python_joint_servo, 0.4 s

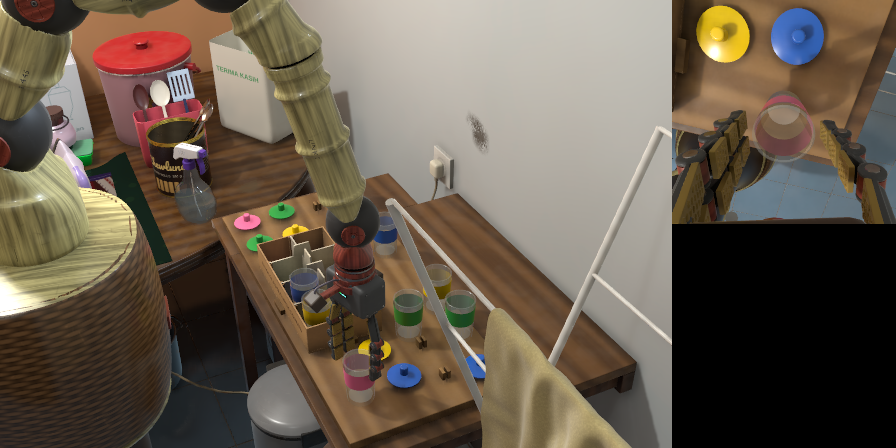R joints 14 29 47 90 0 15 -40, 502 -121 112, 0 0 -100, 43 -90 0, 69. Torso joints 418. Base. Camera 253 -1132 1085, 18 81 -56, 97 -25 -5
arm.servo_j([0.253, 0.504, 0.813, 1.563, 0.000, 0.262, -0.696])
arm.gripper.move(0.069)
torso.move(0.418)
base.move(0.000, 0.000, 0.000)

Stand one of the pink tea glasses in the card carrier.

arm.servo_j([0.253, 0.507, 0.812, 1.560, -0.001, 0.263, -0.696])
arm.gripper.move(0.050)
